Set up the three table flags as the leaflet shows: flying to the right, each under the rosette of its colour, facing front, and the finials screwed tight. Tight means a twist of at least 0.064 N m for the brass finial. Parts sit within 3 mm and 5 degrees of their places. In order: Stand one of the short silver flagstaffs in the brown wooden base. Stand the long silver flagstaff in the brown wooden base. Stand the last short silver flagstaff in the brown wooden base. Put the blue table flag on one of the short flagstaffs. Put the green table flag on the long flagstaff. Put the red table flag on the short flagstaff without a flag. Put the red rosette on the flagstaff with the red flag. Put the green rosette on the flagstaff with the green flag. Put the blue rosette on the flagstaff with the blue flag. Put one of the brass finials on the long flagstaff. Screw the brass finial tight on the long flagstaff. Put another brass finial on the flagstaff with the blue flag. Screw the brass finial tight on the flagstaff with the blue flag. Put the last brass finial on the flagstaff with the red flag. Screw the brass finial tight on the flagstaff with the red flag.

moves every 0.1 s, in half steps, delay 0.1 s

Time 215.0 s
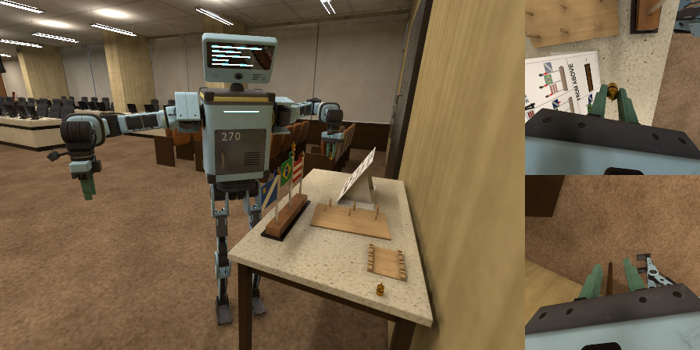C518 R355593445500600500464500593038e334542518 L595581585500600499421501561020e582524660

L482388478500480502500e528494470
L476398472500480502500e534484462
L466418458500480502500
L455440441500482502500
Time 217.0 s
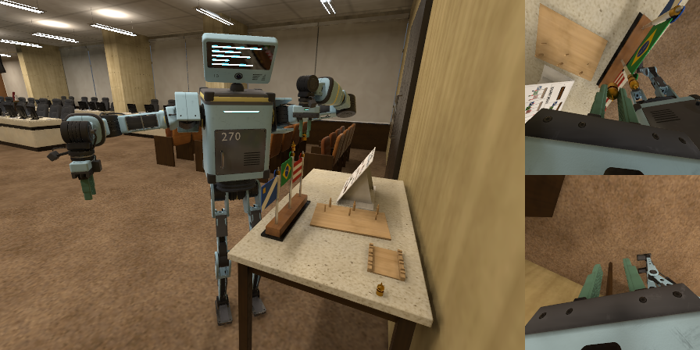C518 R355593445500600500464500593038e334543519 L546551521501600500400501508020e602517567

L423502405498480502500
L425512409498482502500
L429528411498482502500
L435542419500482502500
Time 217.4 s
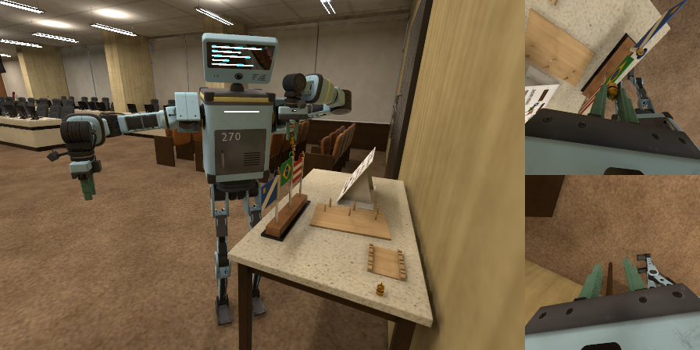C518 R355593445500600500464500593038e334542519 L530552501501600500400501494020e588514546

L447552431500484502500
L463552452498488502500
L482546476
L494532492
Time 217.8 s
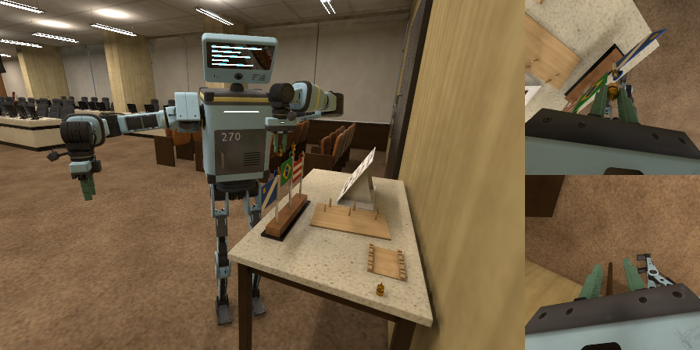C518 R355593445500600500464500593038e334542519 L518563486501600500402501481020e576519533

L500516500
hold
hold
hold
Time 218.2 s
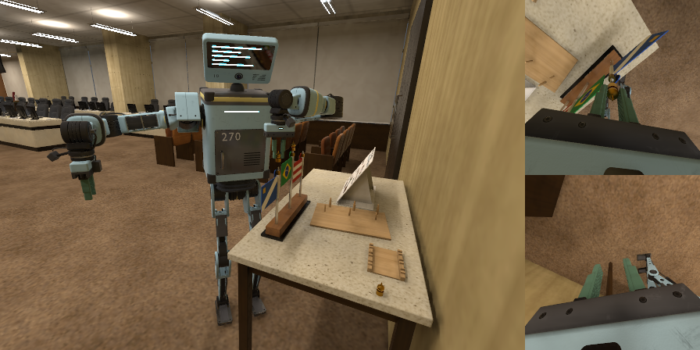C518 R355593445500600500464500593038e334542519 L518566485500600500402500482020e576520533

hold
L502502498
L502504498
L502504498
hold
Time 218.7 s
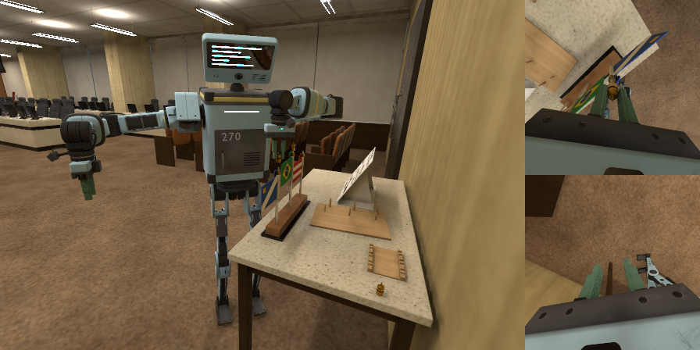C518 R355593445500600500464500593038e334542519 L518567485500600500402500482020e577520533

hold
L502512498
L504522498
L502522498
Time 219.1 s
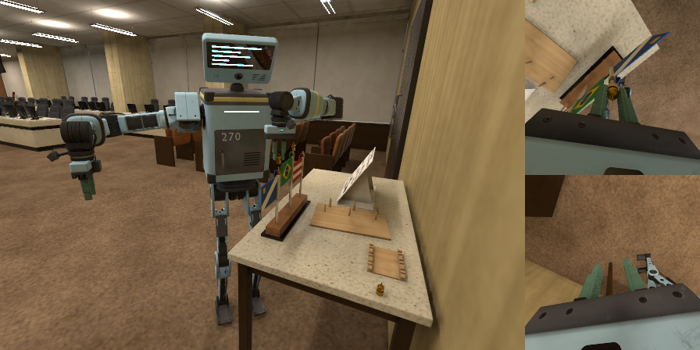C518 R355593445500600500464500593038e334543519 L518569485500600500402500482020e577522533

L500512498
L500508500
L500508500
L500506500
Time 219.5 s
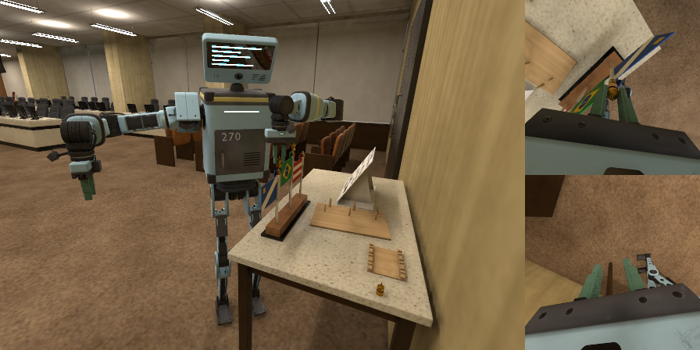C518 R355593445500600500464500593038e334542519 L519571484500600500402500482020e577523533

hold
hold
L500506500
L500508500
hold
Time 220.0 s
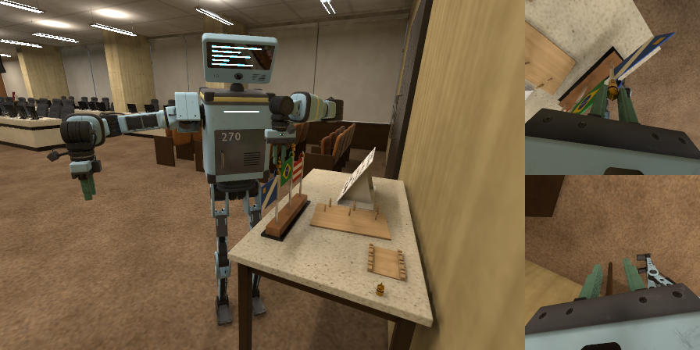C518 R355593445500600500464500593038e334543519 L518572484500600499402500482020e577523533

hold
hold
L500500500
L500494500
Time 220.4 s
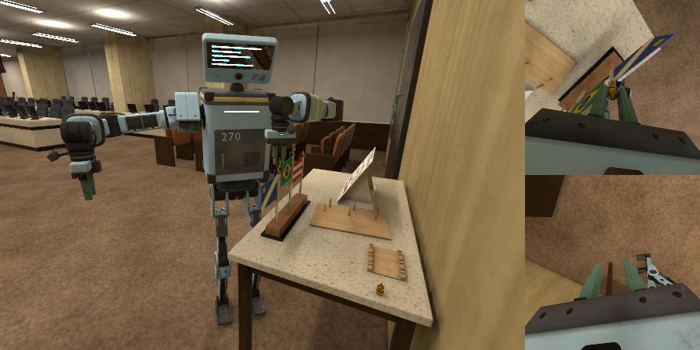C518 R355593445500600500464500593038e334543518 L518572484500600500402500482020e577523533

L500492500
L500490500
hold
hold
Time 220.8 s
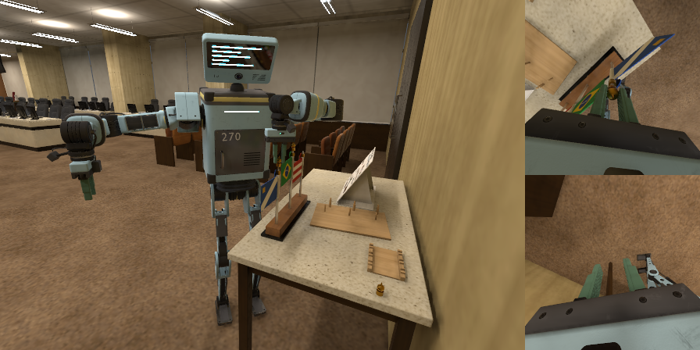C518 R355593445500600500464500593038e334542519 L518570484500600500402500482020e577523533

hold
L500496500488500498500
L500492502476500496500
L500490504472500496500
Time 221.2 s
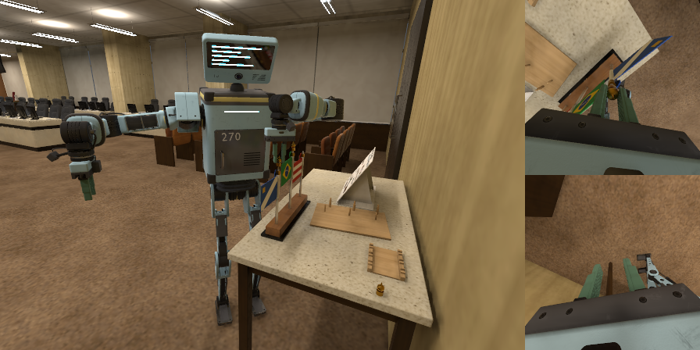C518 R355593445500600500464500593038e334542519 L518570484502600491402500482020e579521535

L500492504476500496500
L500496502486500498500
hold
hold
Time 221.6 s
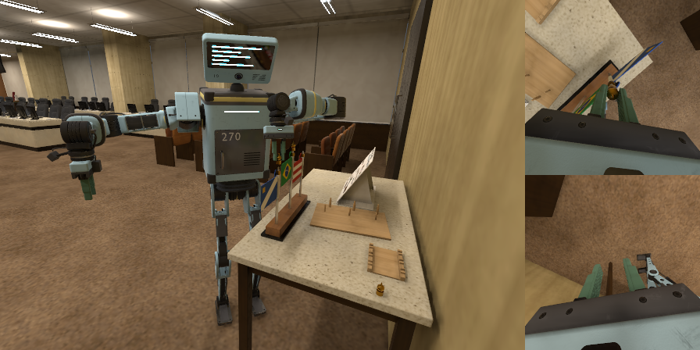C518 R355593445500600500464500593038e334542519 L518568485504598479402500482020e581520537

hold
hold
L502508498
L502514496
L502514496
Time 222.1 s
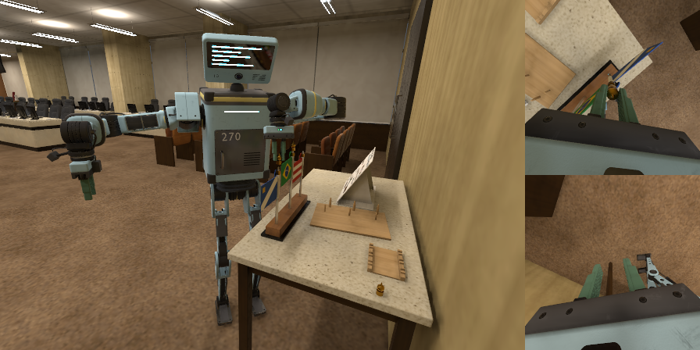C518 R355593445500600500464500593038e334542519 L519570485504598480402500482020e581521537

L502508498e500496500
L500506500
L500506500
L500504500
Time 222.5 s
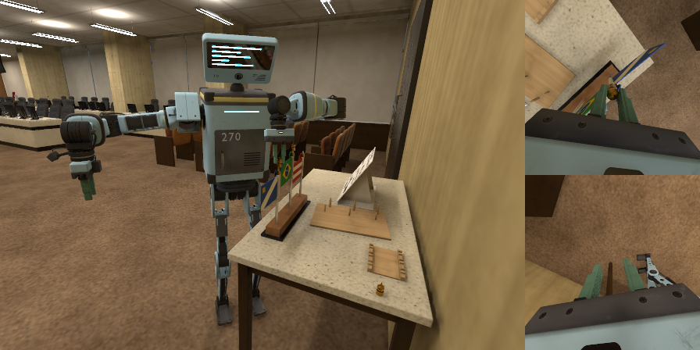C518 R355593445500600500464500593038e334542519 L519572484504598480402500482020e581521537

hold
hold
L500504500
L500506500
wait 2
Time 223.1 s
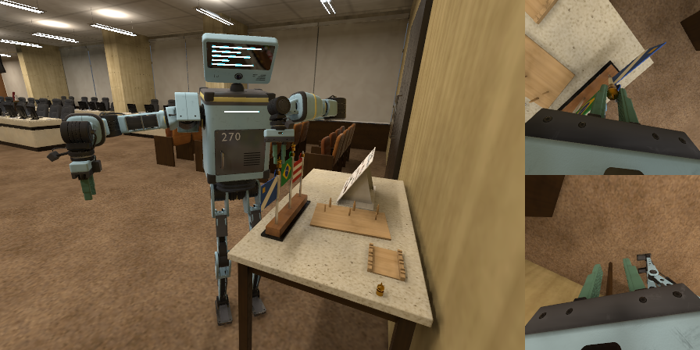C518 R355593445500600500464500593038e334542519 L519572484504598479402500482020e581521537

L500502500
L502496500
L502492498
L500490498
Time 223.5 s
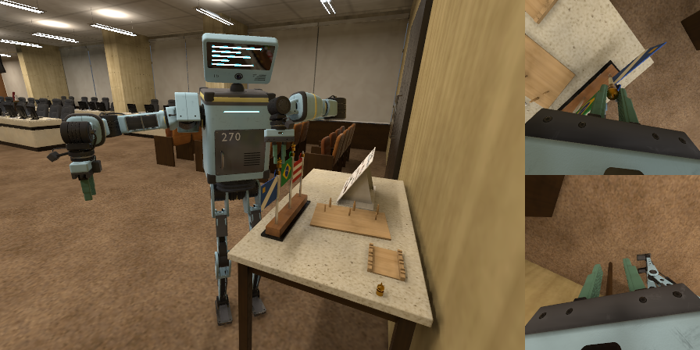C518 R355593445500600500464500593038e334542518 L519571484504598480402500482020e581521537

hold
hold
L500498500
hold
hold
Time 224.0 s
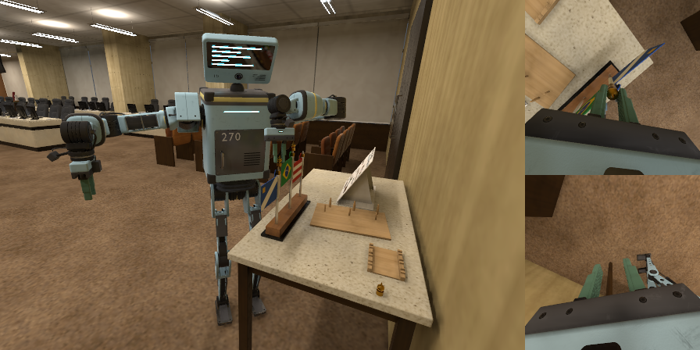C518 R355593445500600500464500593038e334542519 L519570484504598480402500482020e581521537

hold
L500506502
L498510504
L498512502
L498510500
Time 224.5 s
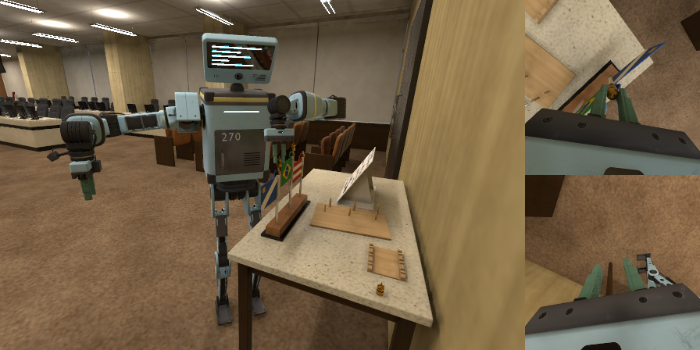C518 R355593445500600500464500593038e334542519 L519571484504598480402500482020e581521537

L500506500
hold
hold
L500504500500500500510
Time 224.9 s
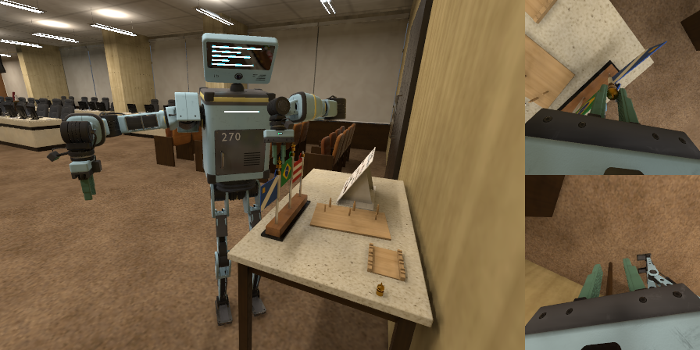C518 R355593445500600500464500593038e334542519 L519572484504598479402500482020e581521536

hold
hold
hold
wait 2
L500498502512500502500
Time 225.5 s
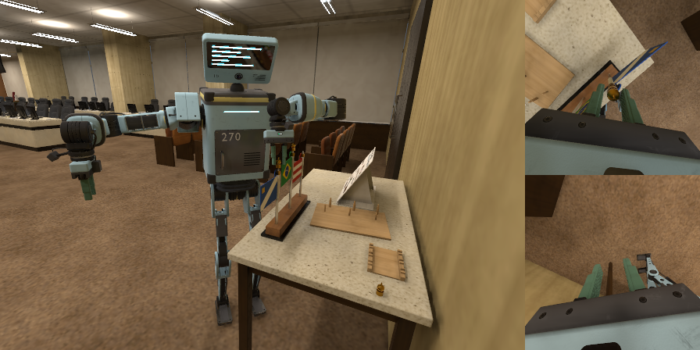C518 R355593445500600500464500593038e334542519 L519573484504598479402500482030e581522536

L500498502522500504500
L500498502526500504500
L498498502526500504500
L498498502516500504500
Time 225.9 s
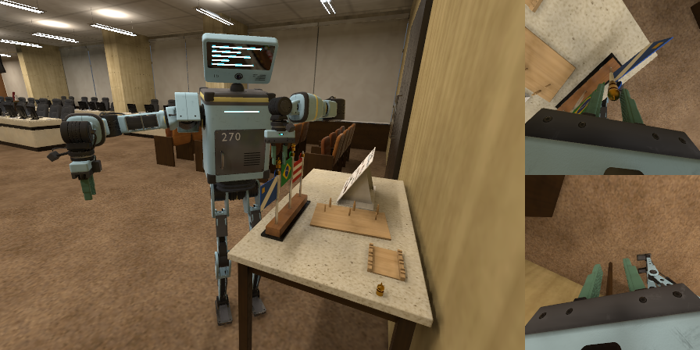C518 R355593445500600500464500593038e334542519 L519572485501600495402500482030e578522534

hold
hold
hold
L500502500500500498497
